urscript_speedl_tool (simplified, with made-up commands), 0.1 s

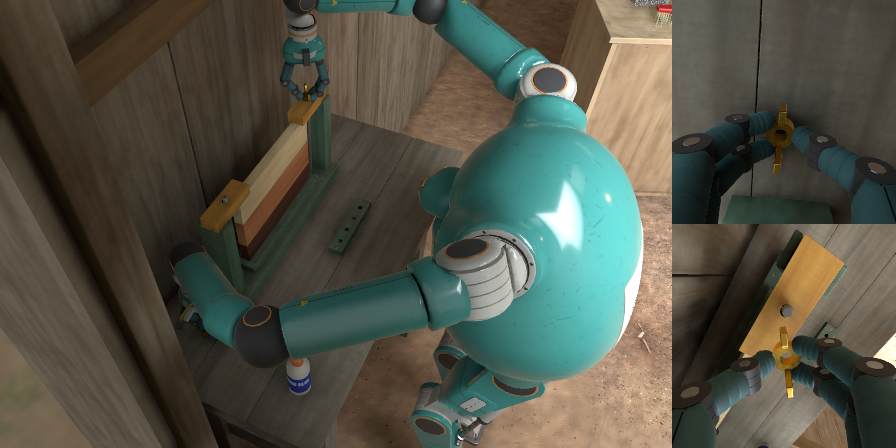R -70 847 1132, 1 100 0, 98 -1 17, 11, tips 0 -15 145, 12 14 146, -12 11 146. L -278 1144 708, 0 100 0, -93 0 37, 12, tips 0 14 145, 12 -15 147, -12 -14 146. Base. Camera 1162, 0 75 66, 100 0 0

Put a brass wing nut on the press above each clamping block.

right: speedl(in_tool([0.000, 0.000, 0.000, 0.00, 0.00, 0.00]), a=5)
right: rq_move(255)
right: set_thumb([0.000, 0.000, 0.000])
right: set_index([0.000, 0.000, 0.000])
right: set_middle([0.000, 0.000, 0.000])
left: speedl(in_tool([0.000, 0.000, 0.000, 0.00, 0.00, 0.00]), a=5)
left: rq_move(255)
left: set_thumb([0.000, 0.010, 0.010])
left: set_index([0.000, 0.000, 0.000])
left: set_middle([0.000, 0.000, 0.000])
set_base([0.000, 0.000, 0.00])
